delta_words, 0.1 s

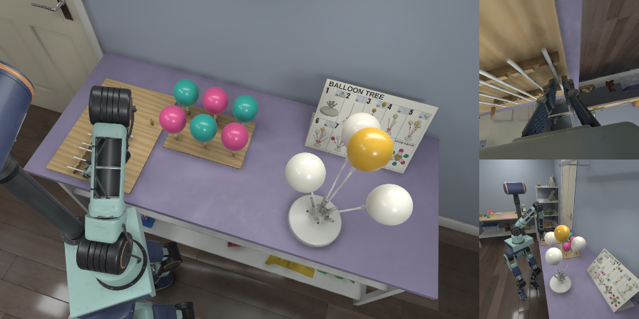R -529 1186 596, -64 74 20, -29 1 -96, 16. Base. Camera 1225, 4 87 49, 100 -5 0

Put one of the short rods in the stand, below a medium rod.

R right 0 tipaway 0 close 16
